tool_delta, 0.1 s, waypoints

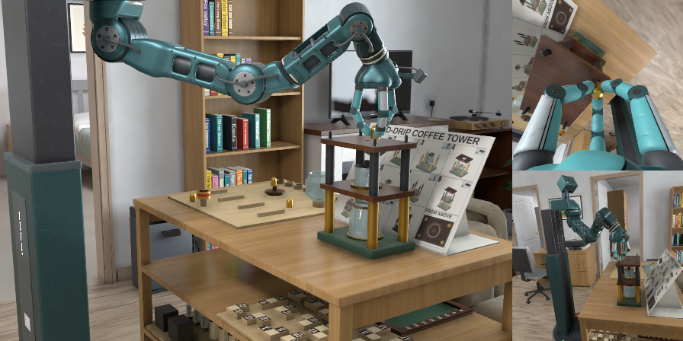R 263 160 1388, 0 100 2, -80 1 -60, 14, tips 0 -15 151, 13 8 151, -13 8 151. Base. Camera 1273, 0 18 98, 100 1 0

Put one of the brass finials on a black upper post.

R500500511499501500486t500514493i481489488m519490488
